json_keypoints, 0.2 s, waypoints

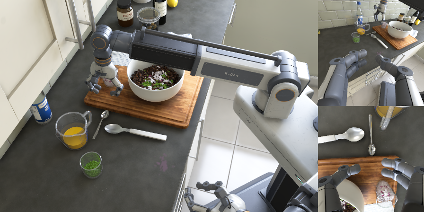R 564 -506 1029, 10 5 -99, 71 -70 4, 40, tips 0 -29 130, 12 28 130, -12 28 130. L 514 41 1158, 18 -88 -43, -97 -22 5, 18, tips 0 18 145, 12 -17 147, -12 -17 147. Camera 788 359 1979, -30 -57 -76, -89 46 0
{"right": {"points": [551.7, -512.1, 1148.5, 542.2, -484.9, 1028.2, 585.1, -527.1, 1030.3], "thumb": [0.0, -29.2, 129.9], "index": [11.5, 28.1, 130.4], "middle": [-11.5, 28.1, 130.4]}, "left": {"points": [492.9, 146.9, 1210.2, 495.7, 36.6, 1159.2, 532.4, 44.9, 1157.3], "thumb": [0.0, 17.9, 145.4], "index": [11.5, -16.9, 146.7], "middle": [-11.5, -16.9, 146.7]}}

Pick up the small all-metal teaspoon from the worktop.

{"right": {"points": [551.8, -512.1, 1124.2, 542.0, -484.6, 1003.9, 585.3, -527.2, 1006.1], "thumb": [0.0, -29.3, 129.9], "index": [11.5, 28.4, 130.5], "middle": [-11.5, 28.4, 130.5]}, "left": {"points": [493.1, 146.9, 1186.7, 495.4, 36.5, 1135.8, 532.9, 44.9, 1133.8], "thumb": [0.0, 18.1, 146.0], "index": [11.5, -17.2, 146.2], "middle": [-11.5, -17.2, 146.2]}}
